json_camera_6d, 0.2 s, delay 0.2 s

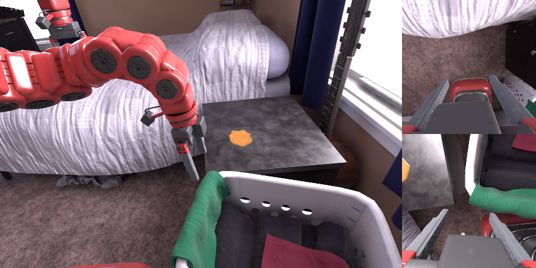R -6 71 564, 23 75 62, -22 66 -72, 80. L -411 -225 753, 9 82 57, 100 -9 -4, 80. Camera 1040, -10 -82 -57
{"right": {"position": [-0.006, 0.071, 0.564], "rotation": [0.950, -0.025, -0.313, -0.219, 0.662, -0.717], "gripper": 0.080}, "left": {"position": [-0.411, -0.225, 0.753], "rotation": [-0.022, -0.569, 0.822, 0.995, -0.090, -0.036], "gripper": 0.080}}

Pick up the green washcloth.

{"right": {"position": [0.004, 0.106, 0.475], "rotation": [0.948, 0.221, -0.229, -0.316, 0.577, -0.753], "gripper": 0.080}, "left": {"position": [-0.411, -0.225, 0.753], "rotation": [-0.021, -0.570, 0.821, 0.995, -0.090, -0.036], "gripper": 0.080}}
